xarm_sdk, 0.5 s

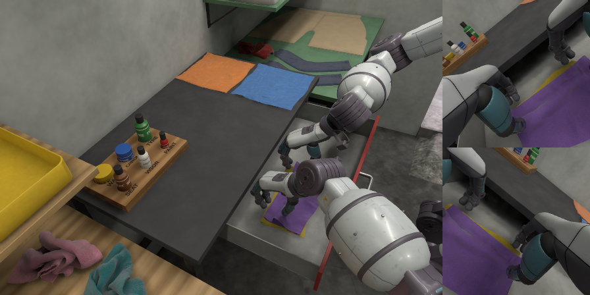R 547 142 782, -1 1 -100, 99 15 0, 42, tips 22 27 153, 30 89 155, 6 89 154. L 549 325 783, 1 0 -100, -99 14 -1, 42, tips 21 -27 153, 30 -89 155, 6 -89 155. Base. Camera 352 871 1560, 41 -61 -68, -86 -50 -7
right.set_servo_cartesian([547.3, 141.9, 781.7, -179.8, -0.3, 98.6])
right.set_gripper_position(300)
right.move_thumb(21.7, 26.9, 153.0)
right.move_index(30.1, 89.0, 154.6)
right.move_middle(5.9, 89.4, 154.3)
left.set_servo_cartesian([548.6, 325.0, 782.6, -179.7, 0.0, -97.9])
left.set_gripper_position(300)
left.move_thumb(21.2, -26.8, 153.1)
left.move_index(29.6, -89.0, 154.6)
left.move_middle(6.0, -89.4, 154.5)
base.move(0.0, 0.0, 0.0)

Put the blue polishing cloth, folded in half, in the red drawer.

right.set_servo_cartesian([530.2, 134.0, 822.4, -179.6, -0.2, 98.6])
right.set_gripper_position(299)
right.move_thumb(21.7, 26.4, 153.0)
right.move_index(30.1, 89.5, 154.3)
right.move_middle(6.0, 89.7, 154.4)
left.set_servo_cartesian([531.4, 319.6, 824.2, -179.7, 0.0, -98.4])
left.set_gripper_position(299)
left.move_thumb(21.1, -26.1, 153.2)
left.move_index(29.8, -89.8, 155.0)
left.move_middle(6.2, -88.9, 154.6)
